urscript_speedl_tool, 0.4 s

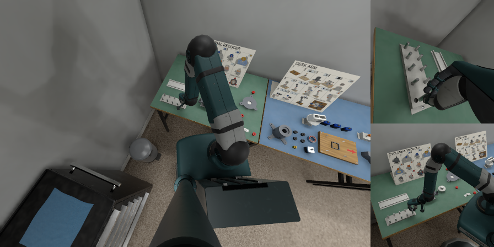R -20 853 506, 0 100 0, -36 0 93, 1, tips 15 40 124, 24 56 126, 7 54 125. Base. Camera 926, 0 93 36, 100 0 0

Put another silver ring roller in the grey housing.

speedl(in_tool([-0.155, -0.015, -0.165, 0.01, 0.00, 0.34]), a=5)
rq_move(255)
set_thumb([0.000, 0.000, 0.000])
set_index([0.000, 0.000, 0.000])
set_middle([0.000, 0.000, 0.000])
set_base([0.000, 0.000, 0.000])
